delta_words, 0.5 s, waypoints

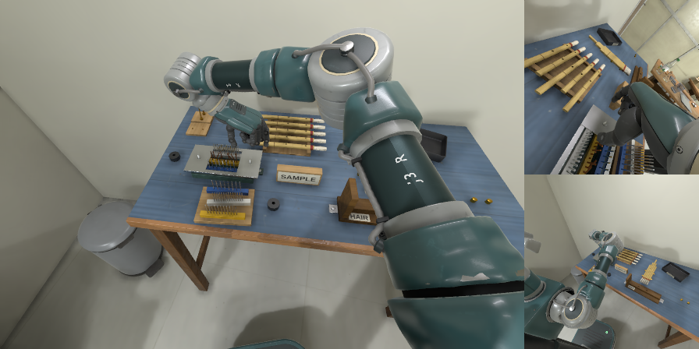R -32 420 459, 7 100 0, 100 -7 -5, 48, tips 15 4 124, 15 89 126, 6 44 74, -10 40 66, -21 39 60. Base. Head -8 50. Camera 513, 0 77 64, 100 0 0

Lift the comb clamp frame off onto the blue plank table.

R right 0 tipaway 0 open 48t500484499i505516498m500560551r500500500l500500500 B500500500
